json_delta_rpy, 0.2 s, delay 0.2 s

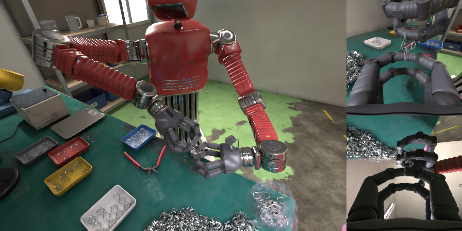R 625 -66 823, 70 54 -47, -61 79 1, 0, tips 19 -3 130, 18 5 130, -18 5 131, -18 -5 131. L 618 -68 756, -30 -94 -18, -95 31 0, 0, tips 19 5 130, 18 -3 131, -18 -5 131, -18 5 131. Camera 979 -168 1207, -81 10 -58, 17 98 -6

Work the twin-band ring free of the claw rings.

{"left": {"position": {"x": 1.1, "y": 1.6, "z": -2.0}, "thumb": {"thumb_x": 0.0, "thumb_y": 0.0, "thumb_z": -1.0}, "middle": {"middle_x": 0.0, "middle_y": 0.6, "middle_z": -1.1}, "ring": {"ring_x": 0.0, "ring_y": -1.0, "ring_z": -0.6}}}
